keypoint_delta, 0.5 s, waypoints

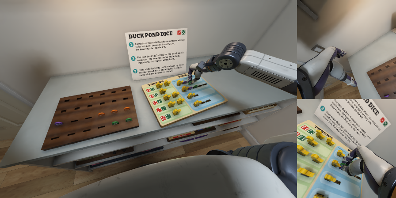R 245 377 435, 0 100 0, -34 0 94, 1, tips 15 36 124, 24 52 126, 6 53 125, -10 42 56, -22 42 51. L -508 68 367, 0 100 0, 25 0 -97, 96, tips 15 12 123, 21 -106 124, 4 -106 125, -13 -107 122, -28 -104 102. Base. Head -15 51. Camera 1286, 0 78 63, 100 0 0

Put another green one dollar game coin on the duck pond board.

R595524547498500505501500496t501514495i498492496m500494497r500500500l500500500 L500500500 B500500500
